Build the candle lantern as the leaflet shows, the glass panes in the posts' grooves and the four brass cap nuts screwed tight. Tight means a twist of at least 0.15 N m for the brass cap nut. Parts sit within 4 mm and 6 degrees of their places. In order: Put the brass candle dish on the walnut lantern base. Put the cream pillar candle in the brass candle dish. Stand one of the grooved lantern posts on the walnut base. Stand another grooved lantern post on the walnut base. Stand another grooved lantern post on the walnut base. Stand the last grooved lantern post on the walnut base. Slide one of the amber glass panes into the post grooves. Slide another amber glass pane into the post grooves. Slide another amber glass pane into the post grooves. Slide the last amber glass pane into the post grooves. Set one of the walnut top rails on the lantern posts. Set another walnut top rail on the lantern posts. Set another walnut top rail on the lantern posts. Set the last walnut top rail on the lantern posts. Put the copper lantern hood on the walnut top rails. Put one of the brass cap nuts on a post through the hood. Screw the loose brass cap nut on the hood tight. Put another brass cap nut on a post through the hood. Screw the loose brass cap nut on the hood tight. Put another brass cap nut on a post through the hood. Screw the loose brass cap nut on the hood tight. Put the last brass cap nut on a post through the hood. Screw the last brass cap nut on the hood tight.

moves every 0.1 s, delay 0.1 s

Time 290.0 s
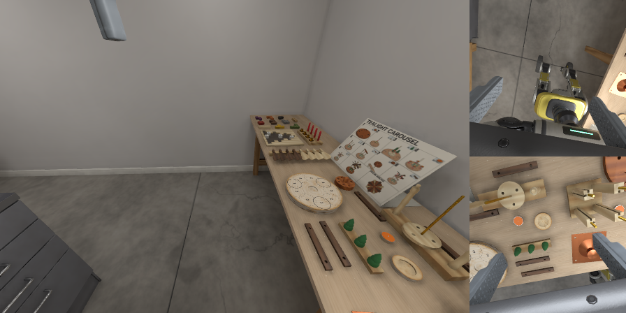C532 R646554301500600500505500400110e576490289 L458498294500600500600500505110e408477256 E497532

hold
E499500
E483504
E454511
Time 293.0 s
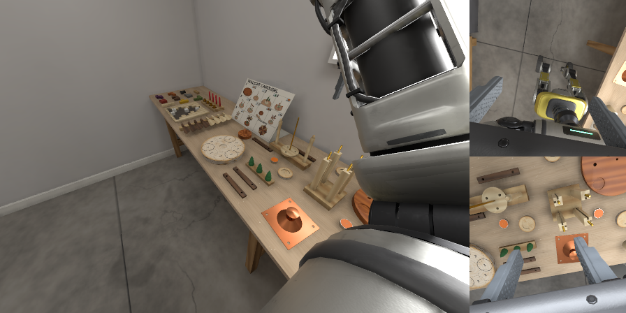C539 R585546369500600500557501418066e533486321 L430495263500600500582500557110e407475204 E465540

hold
hold
hold
hold
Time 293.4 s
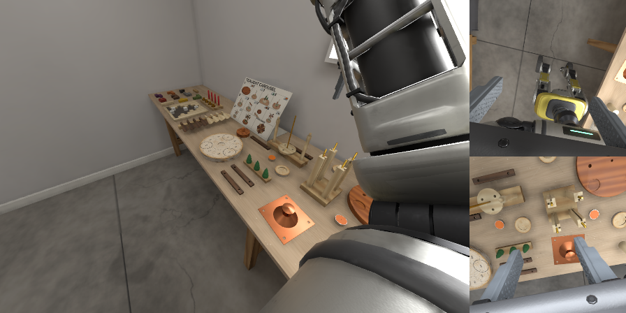C540 R586547369500600500557500418066e533486320 L430496263500600500582500557110e408475203 E465540

hold
hold
hold
hold
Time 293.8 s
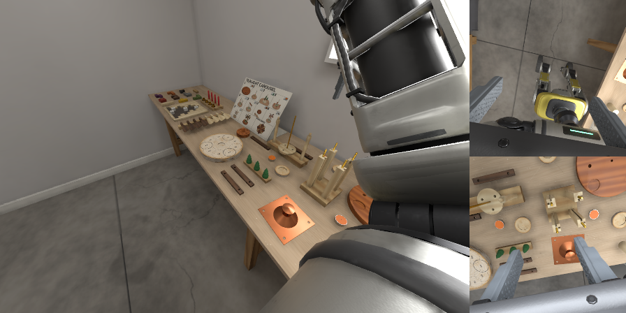C540 R586547369500600500557500418066e533486320 L430496263500600500582500557110e408475203 E465540

R502500498
R508500488
R515500476
R522500465
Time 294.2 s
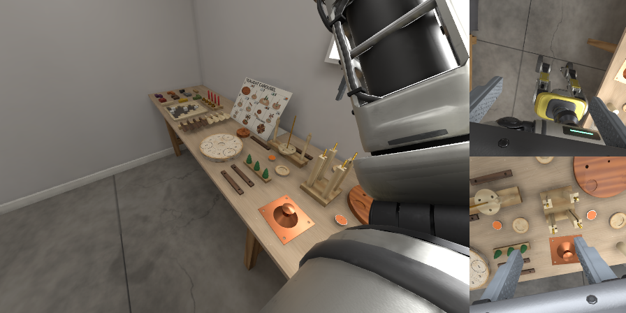C540 R589547364500600500557500418066e534484318 L430496263500600500582500557110e408475203 E465540

R527500458
R529500455
R530500455e514485486
R530500455
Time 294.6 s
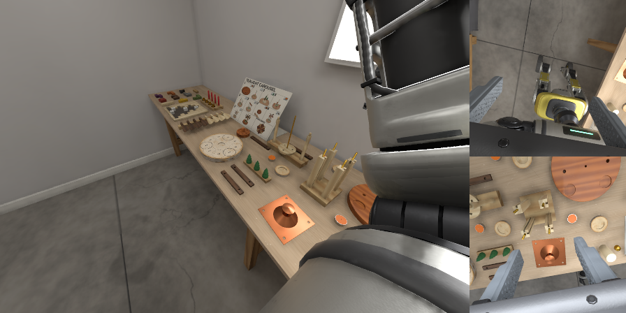C540 R601547345500600501557501418066e538478313 L430496263500600500582500557110e408475203 E465540

R529500454
R529500454
R529500455
R529500455
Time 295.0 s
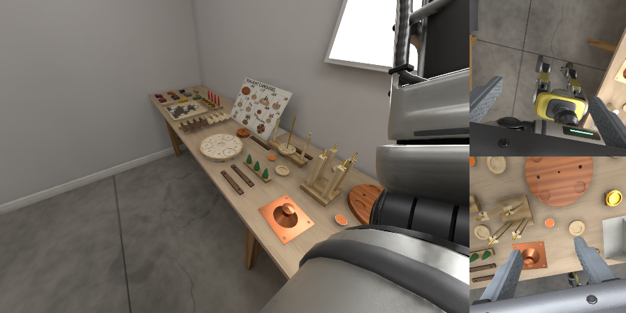C540 R614547326500600501557501418066e546474308 L430496263500600500582500557110e408475203 E465540

R530500455
R529501455e523503500
R529502455e523509507
R529507456e527513509
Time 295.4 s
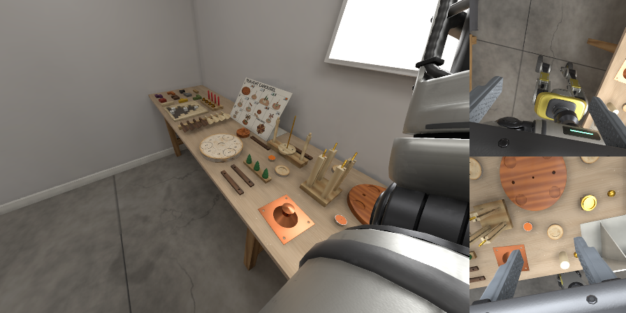C540 R626547306500600501557501418066e557474306 L430496263500600500582500557110e408475204 E465540

R528513457e532517510
R526521460e534521511
R524529464e536524509
R520538470e534526507
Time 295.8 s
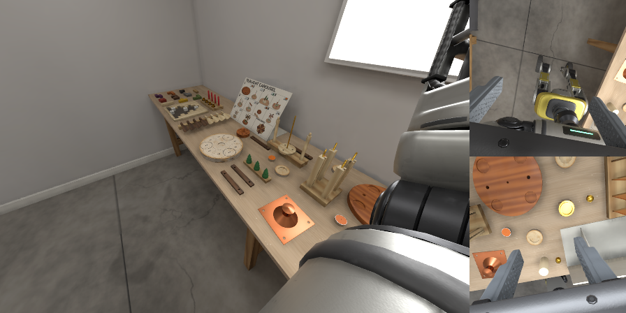C540 R638556289499600500557501418066e572482310 L430496263500600500582500557110e408475203 E465540

R515545477e531529508
R509550485e526531511
R506552491e522530509
R503553496e519524504
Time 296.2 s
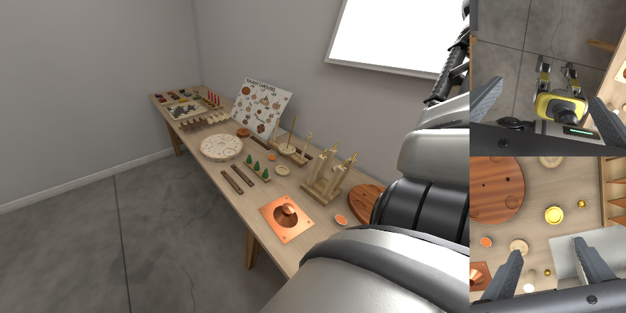C540 R643577281500600500557500418066e584495313 L430495263500600500582500557110e408475203 E465540

R501553499e518521500
R500553500e517526502
R500554500e517528501
R500553500
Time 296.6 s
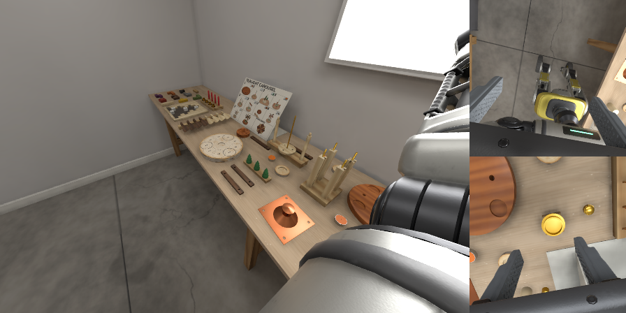C540 R643600281500600500557500418066e592506314 L430495263500600500582500557110e408475203 E465540

R500550500
R499540500e513523497
R500529500e507519500
R500515500e504512500
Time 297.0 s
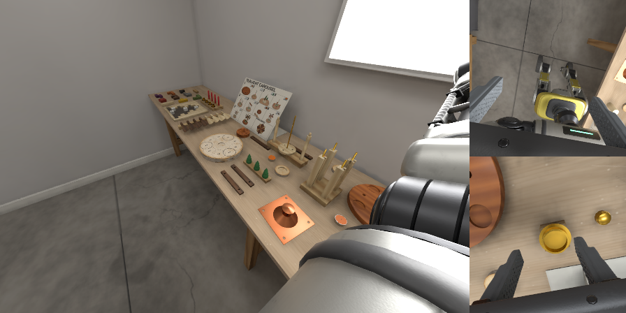C540 R643618281500600500557500418066e598516312 L430496263500600500582500557110e408475203 E465540

hold
hold
hold
hold
hold
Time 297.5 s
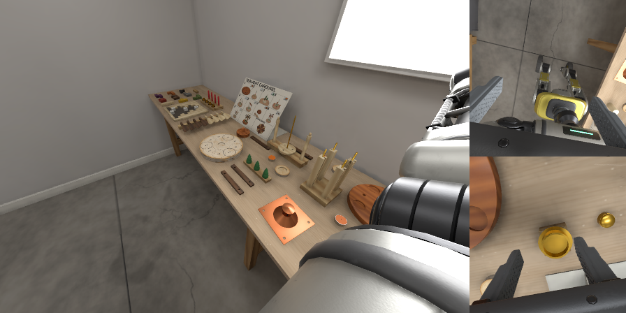C540 R643619281500600500557500418066e598517312 L430495263500600500582500557110e408475203 E465540

R497508493
R494517488
R494524489
R497525493
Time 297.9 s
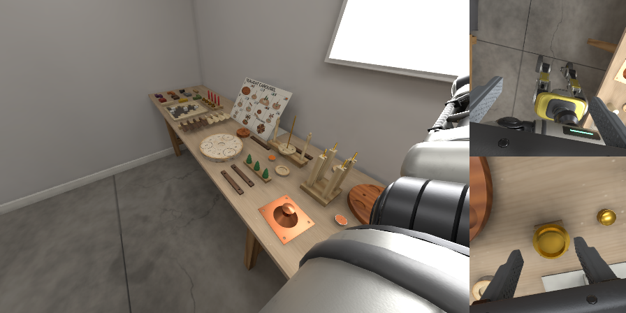C540 R641625277500600500557500418066e600521311 L430495263500600500582500557110e408475204 E465540

R499520497
R500513500
hold
R500501500
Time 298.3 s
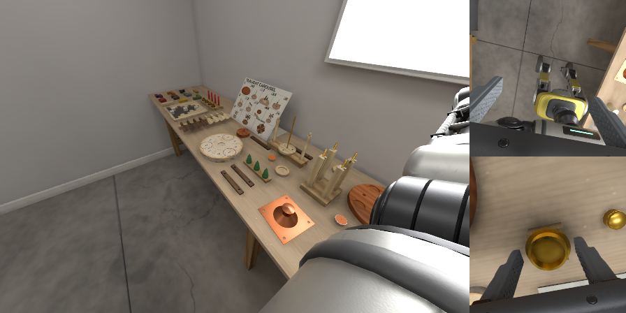C540 R641632277500600500557500418066e602525309 L430495263500600500582500557110e408475203 E465540

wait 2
R500500500500501500460
R500500500500501500460
R500500500500500500460
R500500500500500500490
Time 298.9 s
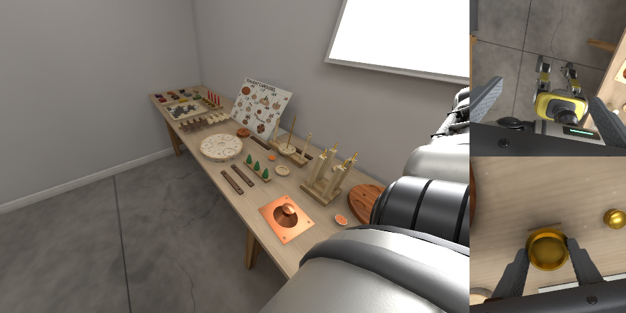C540 R641632277500600500557500418047e602525309 L430495263500600500582500557110e408475203 E465540

R500497500500500500490
R500491500500500500490
R500482500
R500472499
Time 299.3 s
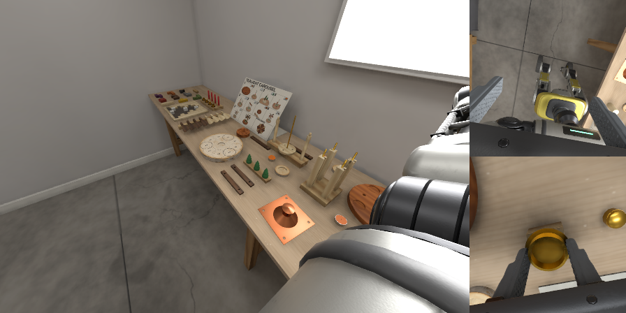C540 R641629277500600500557500418047e601523310 L430495263500600500582500557110e408475203 E465540

R500461500
R499451502
R498447506
R497447512499500500500
